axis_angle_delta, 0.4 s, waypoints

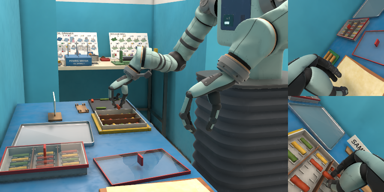R 440 -172 860, 0 0 -100, 100 -3 0, 2, tips 13 29 104, 13 49 105, 5 36 61. L 388 430 963, 0 0 -100, -98 17 0, 22, tips 13 -22 105, 17 -56 105, 3 -57 105. Base. Camera 672 1021 1166, -26 -94 -22, -96 26 2

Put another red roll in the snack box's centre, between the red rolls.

right position: 0.2 3.5 -3.4; rotation: 0.99 0.14 0.00 0.4; gripper: 0.0; thumb: 0.0 0.1 0.0; index: 0.0 -0.1 0.0; middle: 0.1 0.0 0.0
left position: 0.0 0.0 0.0; rotation: -0.25 -0.94 -0.24 0.1; gripper: 2.2; thumb: 0.0 0.0 0.0; index: 0.0 0.0 0.0; middle: 0.0 0.0 0.0
base: 0.0 0.0 0.0
